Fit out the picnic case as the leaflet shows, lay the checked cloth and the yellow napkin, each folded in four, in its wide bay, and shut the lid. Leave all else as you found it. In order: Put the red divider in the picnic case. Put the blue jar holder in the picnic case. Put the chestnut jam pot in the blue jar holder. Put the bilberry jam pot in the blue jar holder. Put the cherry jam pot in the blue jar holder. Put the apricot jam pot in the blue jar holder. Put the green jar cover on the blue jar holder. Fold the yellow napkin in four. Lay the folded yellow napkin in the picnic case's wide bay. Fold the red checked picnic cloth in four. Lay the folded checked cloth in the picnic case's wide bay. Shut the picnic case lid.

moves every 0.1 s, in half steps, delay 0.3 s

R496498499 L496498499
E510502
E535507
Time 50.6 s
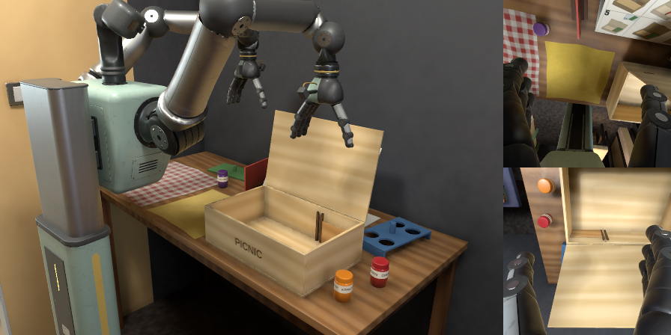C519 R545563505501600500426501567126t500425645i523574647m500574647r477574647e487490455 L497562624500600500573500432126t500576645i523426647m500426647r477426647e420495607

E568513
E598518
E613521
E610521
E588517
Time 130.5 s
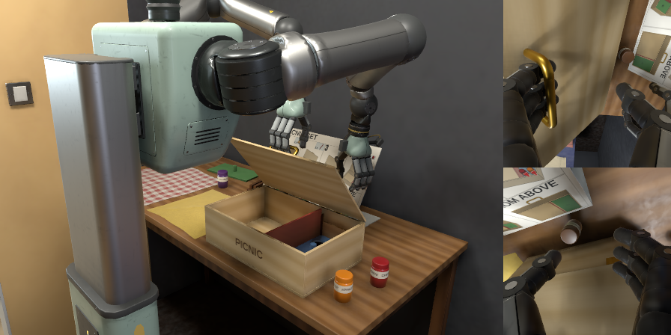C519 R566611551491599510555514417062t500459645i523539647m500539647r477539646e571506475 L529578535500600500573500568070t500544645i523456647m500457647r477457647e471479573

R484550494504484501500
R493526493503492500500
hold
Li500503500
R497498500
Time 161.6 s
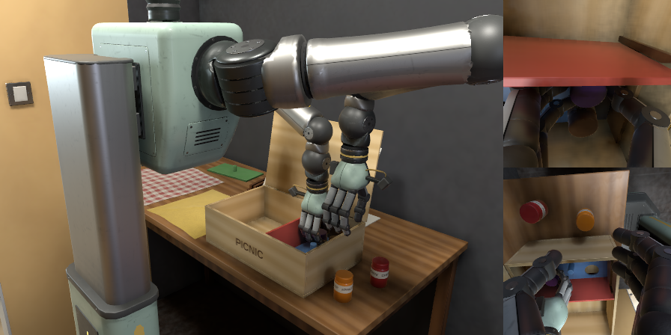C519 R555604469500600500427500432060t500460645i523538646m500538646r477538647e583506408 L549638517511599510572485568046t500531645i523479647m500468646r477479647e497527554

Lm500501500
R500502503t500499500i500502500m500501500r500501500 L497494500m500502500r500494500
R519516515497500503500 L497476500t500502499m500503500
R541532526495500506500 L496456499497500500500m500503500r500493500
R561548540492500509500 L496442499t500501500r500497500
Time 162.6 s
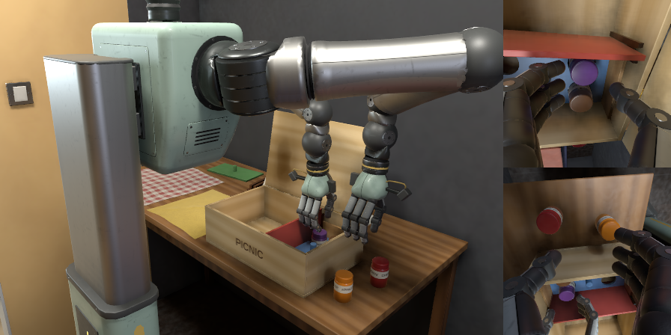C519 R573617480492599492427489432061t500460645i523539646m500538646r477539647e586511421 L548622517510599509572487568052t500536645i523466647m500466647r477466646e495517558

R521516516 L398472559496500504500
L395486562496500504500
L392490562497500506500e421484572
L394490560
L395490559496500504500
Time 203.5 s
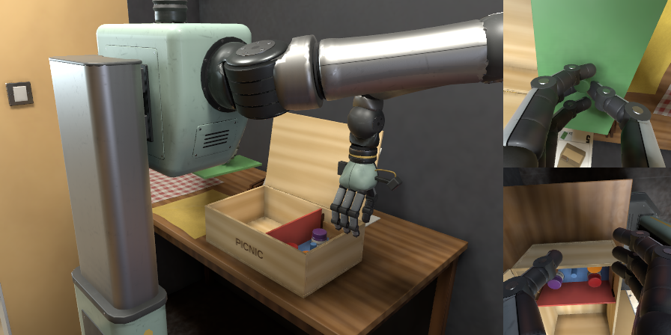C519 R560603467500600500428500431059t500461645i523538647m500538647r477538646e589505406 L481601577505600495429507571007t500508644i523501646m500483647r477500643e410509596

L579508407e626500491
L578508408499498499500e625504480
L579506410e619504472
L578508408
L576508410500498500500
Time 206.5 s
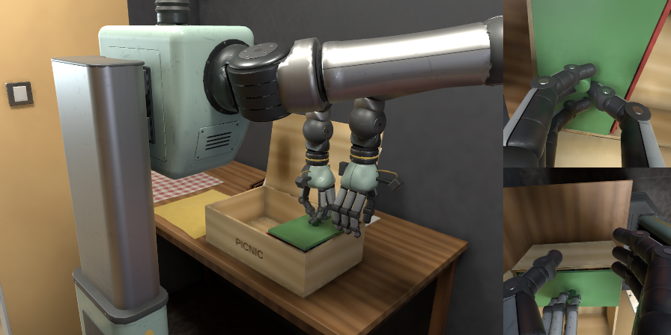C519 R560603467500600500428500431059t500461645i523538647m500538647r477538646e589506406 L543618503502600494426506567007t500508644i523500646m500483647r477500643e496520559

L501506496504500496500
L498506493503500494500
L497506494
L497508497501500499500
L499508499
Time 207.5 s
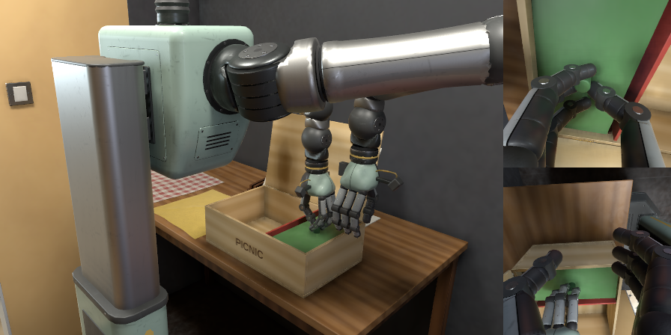C519 R560603467500600500428500431059t500461645i523538647m500538647r477538646e589506406 L544623503505600496426506567007t500508644i523501646m500483647r477500643e497522558

hold
hold
L497506500
L496514499501502499500
L496516499
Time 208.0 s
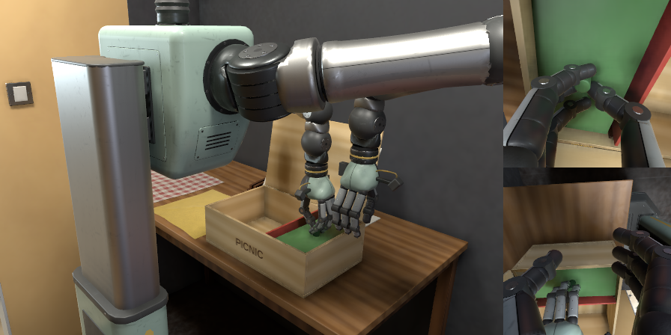C519 R560603467500600500428500431059t500461645i523538647m500538647r477538646e589506406 L544625503505600496426506567007t500508644i523501646m500483646r477500643e497523558

L497514500
hold
L497504500
hold
hold
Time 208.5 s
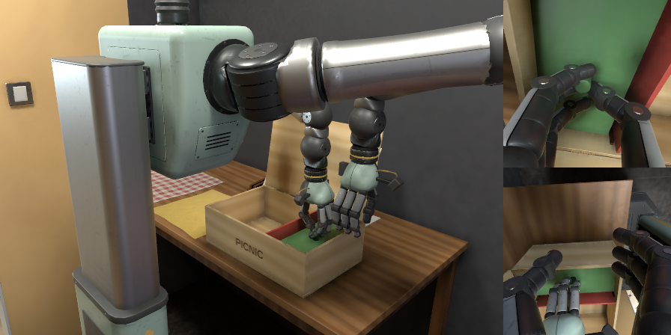C519 R560603467500600500428500431059t500461645i523538647m500538647r477538646e589506406 L544628503506600497427506568006t500508644i523501645m500484646r477500643e497525557

L497498500
hold
hold
hold
L497498500
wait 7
Lt500492497m500513495
Lt500497499i500499500m500505498
Lt500501500m500499500
Lr500499500
Lt500501500i500498500r500498500
Lt500501500m500500499
Lt500503499i500496500m500498499r500496500
Lt500507500i500489501m500494500r500490501
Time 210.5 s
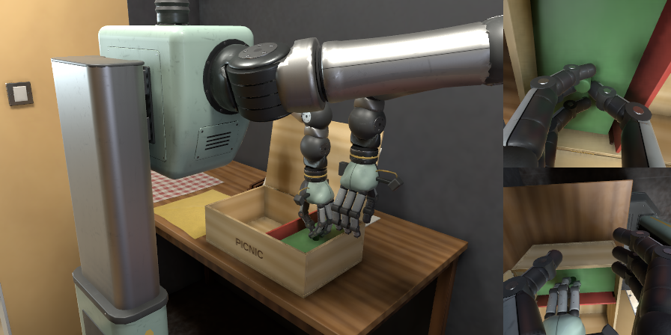C519 R560603467500600500428500431059t500461645i523538647m500538647r477538646e589506406 L544628503506600497427506568011t500510645i523500645m500481647r477499643e497525557

Lt500512500i500483501m500489500r500485502
Lt500514500i500475500m500487500r500483502
Lt500513500i500475499m500488500r500483502
Li500485500m500493500
Li500495501m500498500r500492501
hold
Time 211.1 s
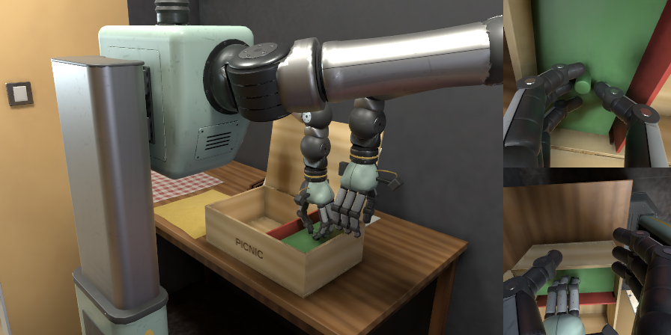C519 R560603467500600500428500431059t500461645i523538647m500538647r477538646e589506406 L544628503506600497427506568033t500521645i523482646m500470646r477483645e497525557

R497498500500502500500t500498500i500501500m500501500r500501500 L497496500i500502501m500502500
R502500507500524500500t500497500i500503500m500503500r500503500 L497474500m500503500
R508502515499548499500 L499448501t500504500i500498500m500500501r500497500
R509502519500558497500 L493430510500506500500t500507500i500494500m500496500r500493500
R511502521500560497500 L489426520500514500500t500510500i500491500m500492500r500490500
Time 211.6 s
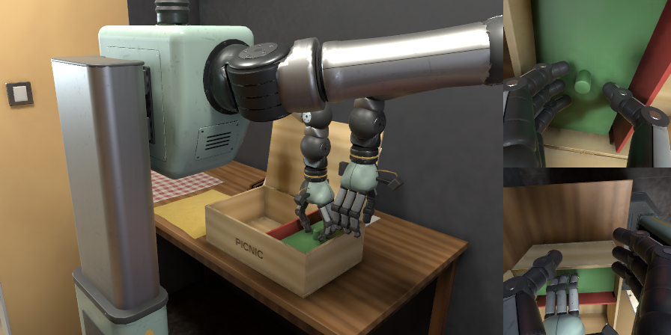C519 R561604468500600500423500436061t500460645i523538647m500539647r477538646e589506406 L544626503506600497427506568043t500528645i523473646m500467646r477473646e497524557

R509502520501562499500e502498513 L485444530501532501500t500512500i500489500m500489500r500488500
R509502519501560499500 L481470535501550501500i500491500m500492500
R509502519500560500500 L479486543501558501500m500496500e478466523
R509502520500560500500 L479494549501560501500e477474525
R509502519500560497500 L479498549504560501500m500502500e477478525
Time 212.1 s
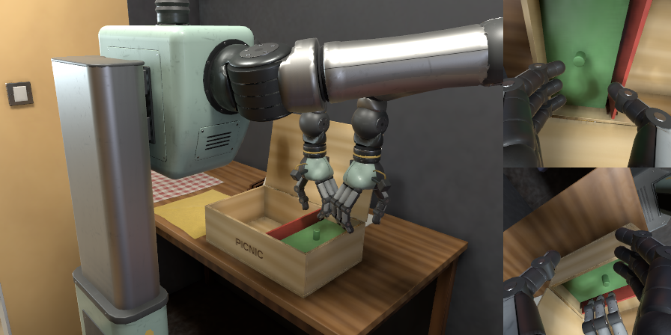C519 R564605473500600500401500488065t500458645i523540647m500541647r477540646e590506411 L541611509505600496444506583063t500539645i523462646m500458647r477462647e493513564

R511502521500562497500 L478498550504560501500e478476521
R512502519500562500500 L475496550501560501500
R511502518500560500500 L476496549501560501500
R509504519500560497500 L478496550503560500500
R509502519500560497500 L478496550503562500500
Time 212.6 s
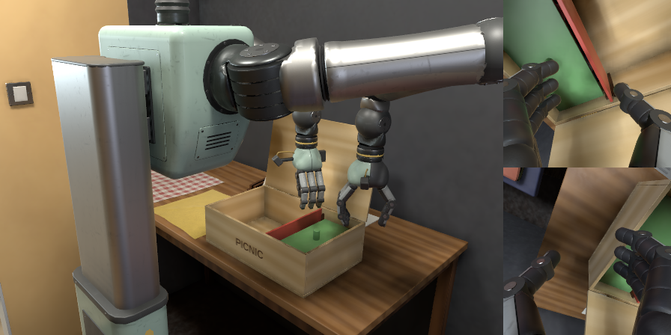C519 R567606478500600500408500539065t500458645i523540647m500541647r477540646e591507415 L537610521502600497492503600065t500542645i523460646m500458647r477460646e486506570

R511502521501560499500 L476498552504560501500
R509502519500562500500e501500520 L476498549504560501500
R511502518499560499500 L479496546501558501500e478476512
R511502518500560497500 L479496543501554501500e479476511
R509502519501560499500e499492521 L485496530503534500500
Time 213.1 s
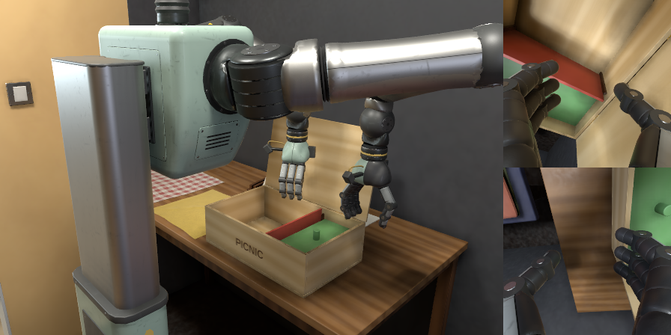C519 R571607484500600500449500586065t500458645i523540647m500541647r477540646e591508419 L531610536500600499553501585065t500542645i523459646m500459647r477460646e479501576

R509502519501560499500e498486523 L493498510500512500500
R512502519500560497500 L497498500500502500500
R511502518499558499500
R506500511500538500500
hold
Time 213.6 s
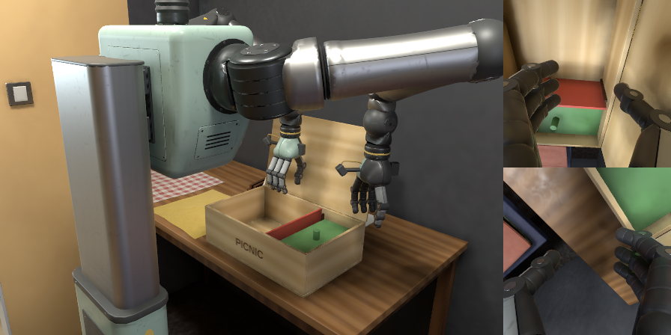C519 R574608489500600500498500600065t500458645i523540647m500541647r477540646e591507425 L528609542500600499573501568065t500542645i523459646m500459647r477460646e475497577

hold
hold
hold
hold
R496498502 L499500501
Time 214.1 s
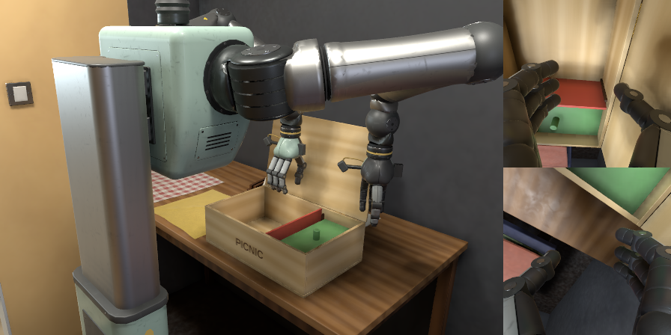C519 R576608491500600500521500598065t500458645i523540647m500541647r477540646e591508425 L528609542500600500573500568065t500542645i523459646m500459647r477460646e476497577

R494498503
hold
L497500500
hold
hold
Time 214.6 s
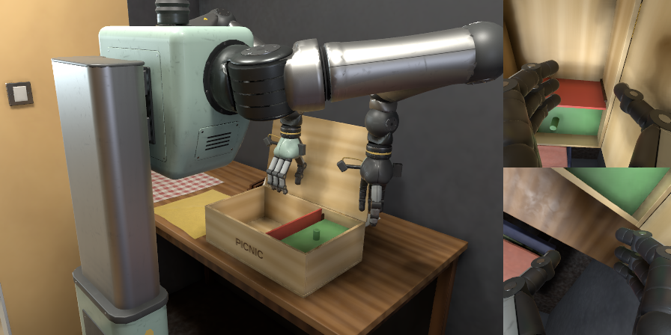C519 R576608491500600500520500598065t500458645i523540647m500541647r477540646e591508426 L528609543500600500573500568065t500542645i523459646m500459647r477460646e476497577

L497498500 B498504500
B496511500
B492521500
B489530501
B485538501
B483544501
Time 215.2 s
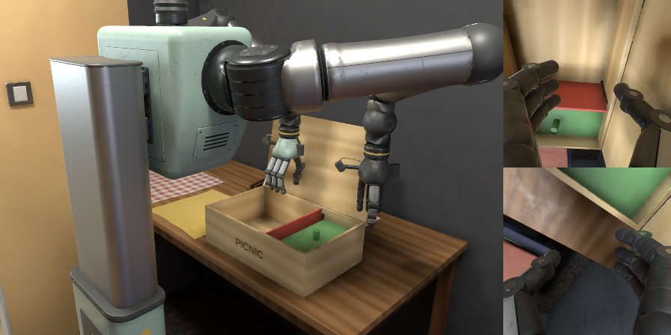C519 R570609494499600500520500598065t500458645i523540647m500541647r477540646e587508428 L523610545499600500573501568065t500542645i523459646m500459647r477460646e471497579

B480550500
B478555500
B477559501
B476562501
B475564501
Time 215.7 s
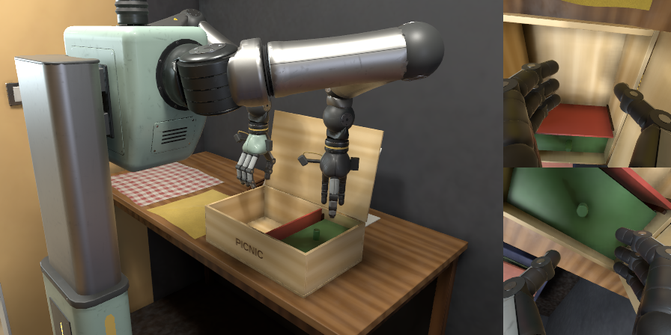C519 R547608505500600500520500598065t500458645i523540647m500541647r477540646e562508440 L499610556499600500573500569065t500542645i523459646m500459647r477460646e446497591

B475563501
B475564501
B477561501
B478558501
B480552501
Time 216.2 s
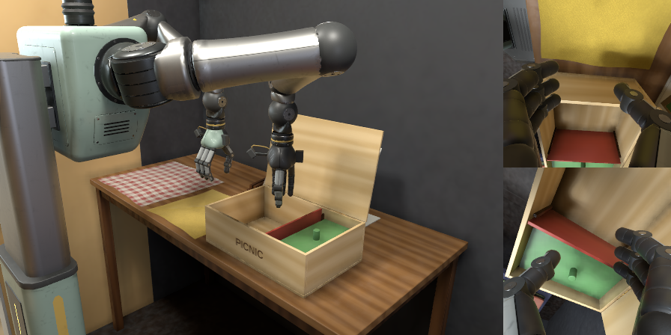C519 R513608522500600500520500598065t500458645i523540647m500541647r477540646e529508456 L465609573500600500572500569065t500542645i523459646m500459647r477460646e413497607

R501500499 B482547500
B484540500
B487533500
B490524501
B494516501
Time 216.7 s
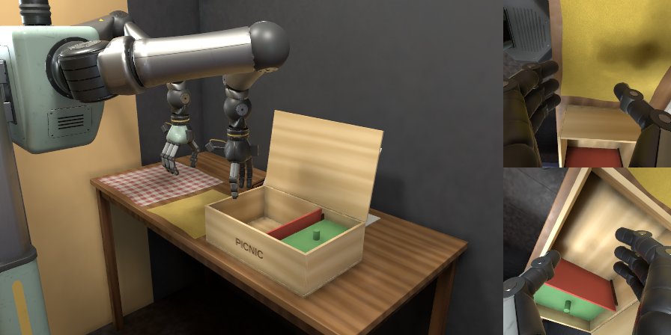C519 R486608535500600500520500598065t500458645i523540647m500541647r477540646e502508469 L438610586500600500572500569065t500542645i523459646m500459647r477460646e386497619

B497508500
hold
hold
hold
hold
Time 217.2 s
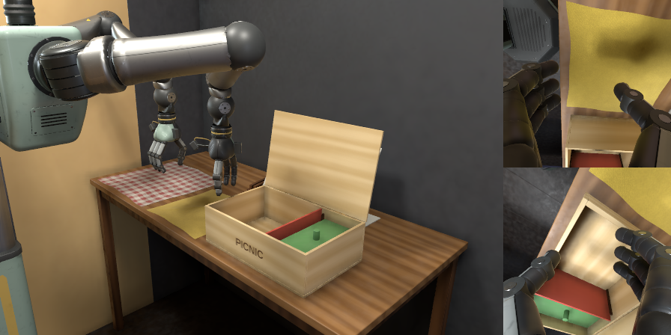C519 R478608538500600500519500598065t500458645i523540647m500541647r477540646e495508473 L430610589500600500572500569065t500542645i523459646m500459647r477460646e378497623

hold
hold
hold
hold
hold
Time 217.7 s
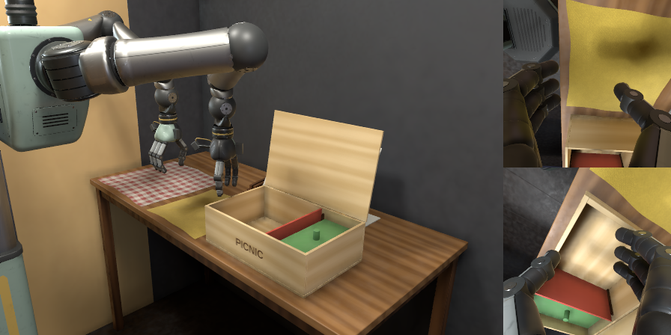C519 R479608538500600500519500598065t500458645i523540647m500541647r477540646e495508472 L431609589500600500572500569065t500542645i523459646m500459647r477460646e378497623

R495512523500508500500 L505512518
R493528548501516499500 L511528538500502500500
R490540571501522499500 L516542556
R491548585501528499500 L519548567500502500500
R490552592500530497500 L523552574500502500500
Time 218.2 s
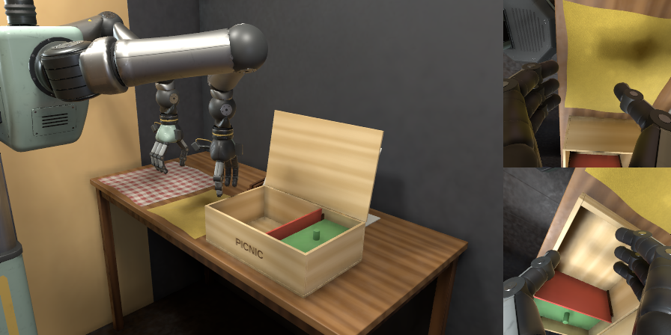C519 R478611543500600500525500597065t500458645i523540647m500541647r477540646e495510478 L433612592499600500573500569065t500542645i523459646m500459647r477460646e378499623

R490554592501532499500 L524556573500504500500
R488558585501532499500e472542587 L520560563e511562503
R489564572501528499500e467546581 L515560548500502500500
R493564551503518497500e472548559 L509562534
R495562531503510497500e477546539 L505560521e510562493
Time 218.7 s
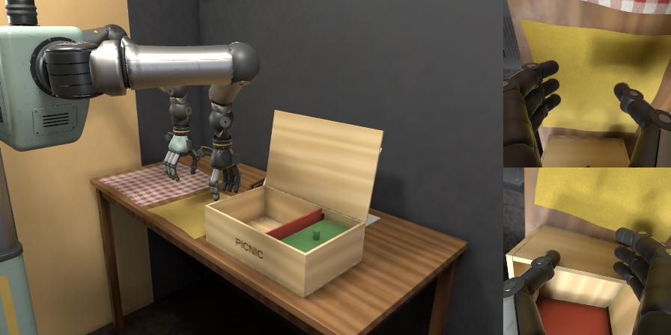C519 R476627567500600500552500586065t500458645i523540647m500541647r477540646e490521503 L440628611499600499574502567065t500542645i523459646m500459647r477460646e380512624

R498558514e481540526 L500554508e504560496
R497550503e486534517 L499544501
R497530500 L500524500
L499506499
hold
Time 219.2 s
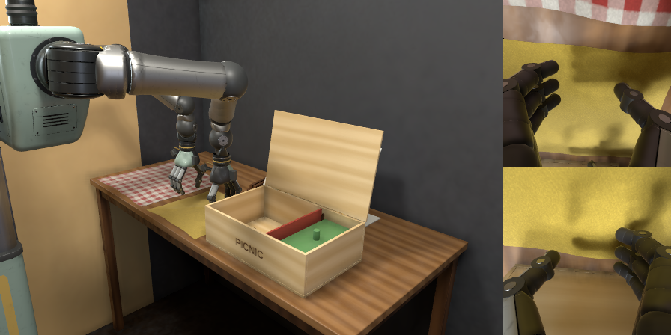C519 R475643576501600501560499580065t500458645i523540647m500541647r477540646e484532513 L441643617498600499575502567065t500542645i523459646m500459647r477460646e382526623

hold
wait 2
R500498497
L500498497
hold
R499498499
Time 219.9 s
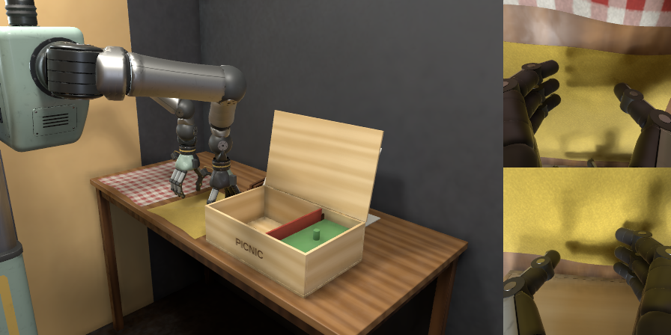C519 R475645576501600501559498580065t500458645i523540647m500541647r477540646e484533513 L441644617499600499575502567065t500542645i523459646m500459647r477460646e382527623

hold
hold
R499510499 L499508499
R500528500 L499526499
R500538500501498501500 L499538499
R499534499 L500534500
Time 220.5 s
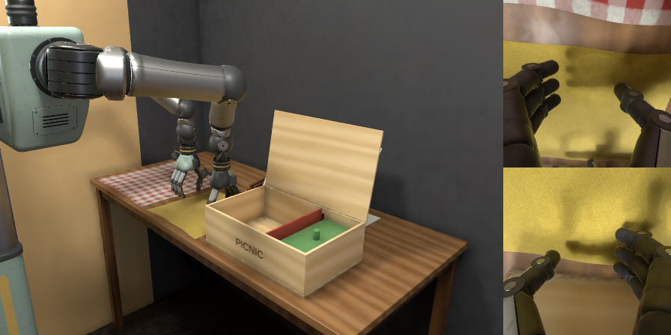C519 R475646576501600501559498580065t500458645i523540647m500541647r477540646e483533513 L442645617499600499575502567065t500542645i523459646m500459647r477460646e383527622

R499524499500500500500 L499524499
R497518497 L497516497
R497516497 L496514499
R497514497
R497510497 L497510500t500500501
